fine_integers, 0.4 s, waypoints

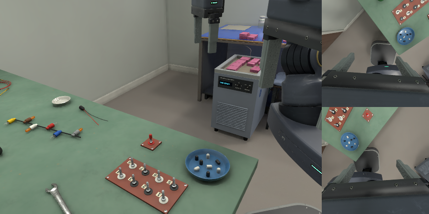R 400 -196 302, 0 0 -100, 0 -100 0, 110. L 408 179 313, 0 0 -100, 0 -100 0, 110. Camera 619 418 453, -12 -87 -48, -98 16 -5
39988,-19611,30239,-31413,-1,16,11000,40797,17913,31348,-31415,-2,14,11000

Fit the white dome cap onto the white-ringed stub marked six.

40054,-19128,29602,-31404,-828,38,7000,40797,17913,31348,-31415,-2,14,11000
